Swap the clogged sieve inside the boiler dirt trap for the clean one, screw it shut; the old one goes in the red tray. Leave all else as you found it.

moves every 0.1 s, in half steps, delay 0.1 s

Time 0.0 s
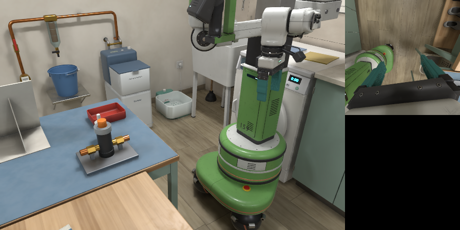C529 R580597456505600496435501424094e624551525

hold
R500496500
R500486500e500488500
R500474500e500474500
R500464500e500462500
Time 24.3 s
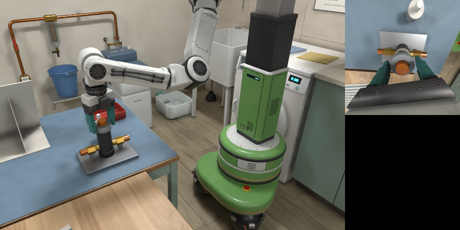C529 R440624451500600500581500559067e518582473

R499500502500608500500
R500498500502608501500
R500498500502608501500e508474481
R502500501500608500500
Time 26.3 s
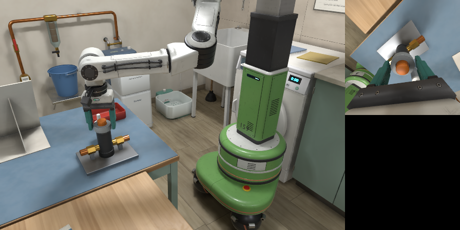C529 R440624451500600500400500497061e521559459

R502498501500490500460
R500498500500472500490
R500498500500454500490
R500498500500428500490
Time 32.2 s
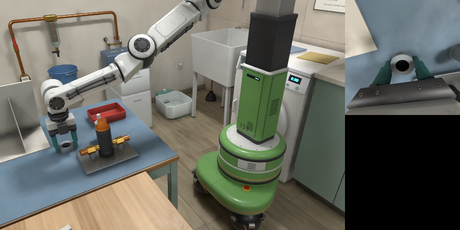C529 R399653463500600500587500549058e473568490

hold
hold
hold
hold
R502486501
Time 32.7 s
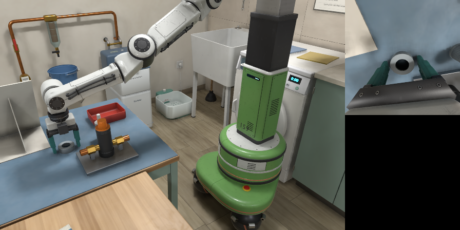C529 R399653463500600500587500549076e473568490

R502470501
R502446501498506501500
R504426501497514503478
R512414503494526507500
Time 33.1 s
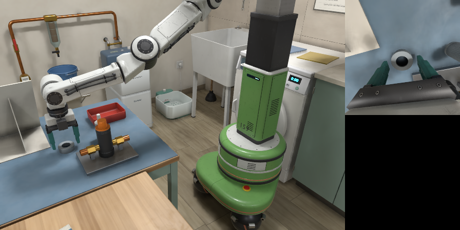C529 R399645463499600499589502546076e479570484

R522410509489536509500e567508451
R538410511483548509500
R552412513479560508500
R565420513477566508500
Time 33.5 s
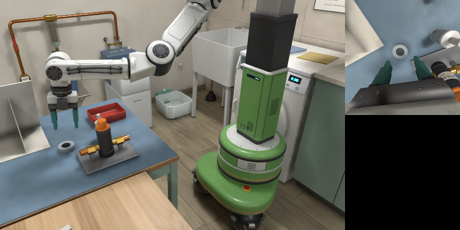C529 R405626464490599490598511517054e496572474

R575428508473568507500e599496454
R584438498469568505500e605486454
R589446489468566503500
R590460477469560499500
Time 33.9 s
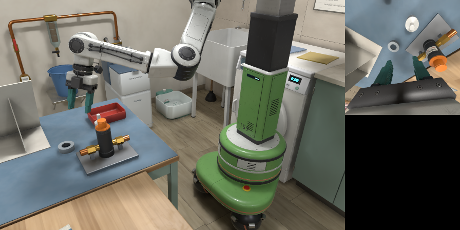C529 R421611465477594477593515466054e519571465

R589474466470552497500
R577490458476540497500
R561504455482530497500e585486494
R536516463488520499500
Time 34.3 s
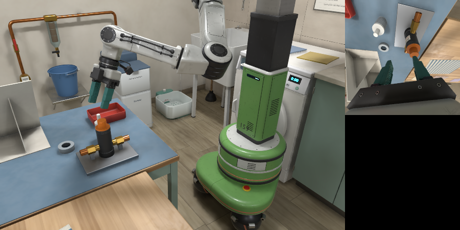C529 R439607458468589468575504434054e540568462

R516518473494510500500
R503514488498504499500
R501504496
hold
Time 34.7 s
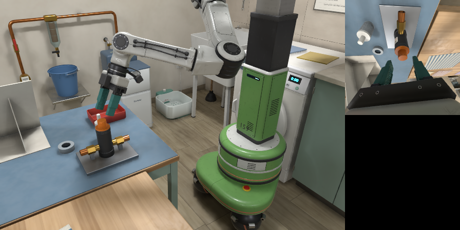C529 R442610453466588467570500429054e544568463

hold
hold
R495508496500500500491
R492520491
R487532488
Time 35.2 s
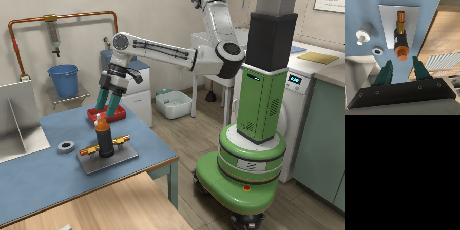C529 R441611453466588467570500429054e543569463

R486538485
R487536486
R491526489498498499460
R493512494498500499460
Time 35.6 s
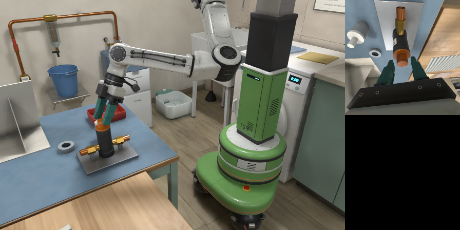C529 R439619450466588467570500429041e541572464

R496504499500500500464
hold
R500502500
hold
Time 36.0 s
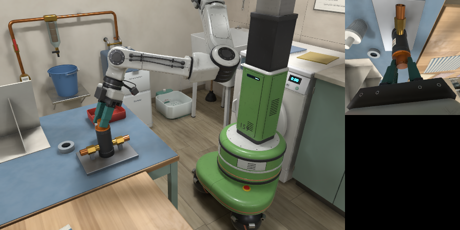C529 R438620449467588466571500429029e541572464

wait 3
R500488500e502490494
R500472500e501482490
R500452500e498474487
R501442504e498472485
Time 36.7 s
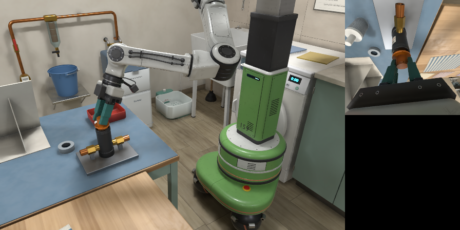C529 R438615449466588466571500429029e540569463

R503446518500502500500
R506460535500504500500
R511484555500506500500
R514508571500508500500
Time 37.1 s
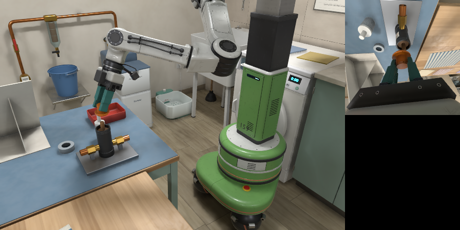C529 R439606456465588467569500427029e541566461

R515530584500510500500
R515546590501512498500e506530516
R513558589501514498500e507532519
R513566583500516500500e510538524
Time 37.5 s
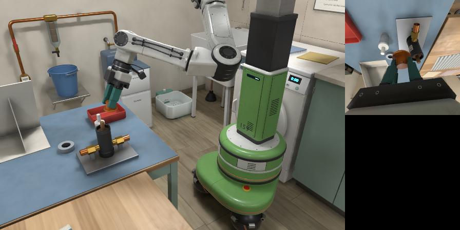C529 R442615475463588470562499422029e542573465

R513574575500514500500e514540525
R512582566500514500500e513538527
R509588553500512500500e513536527
R507590540502510501500e513534527
